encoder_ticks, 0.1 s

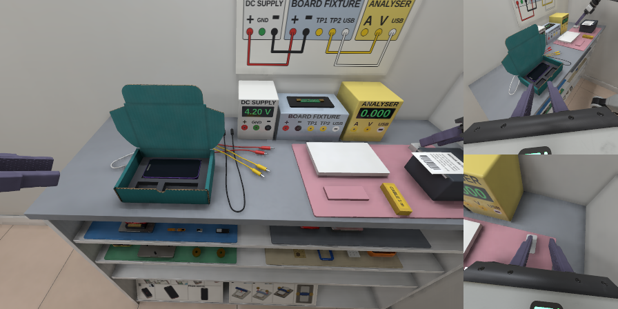R joints 64 62 -41 44 -101 67 -28, 611 -645 895, 58 2 -82, 2 -100 -1, 44. L joints 45 111 -44 126 -38 39 -49, 415 286 1032, 53 -63 -57, -76 -64 0, 36. Torso joints 304. Base. Camera 154 -6 1281, 75 -5 -66, -7 -100 0
2773,2751,1581,2553,901,2809,1732,44,2561,3307,1549,3484,1618,2495,1485,36,304,0,0,2048

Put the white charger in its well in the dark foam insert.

2754,2762,1579,2601,899,2803,1771,44,2560,3306,1550,3484,1617,2494,1486,36,305,0,0,2048
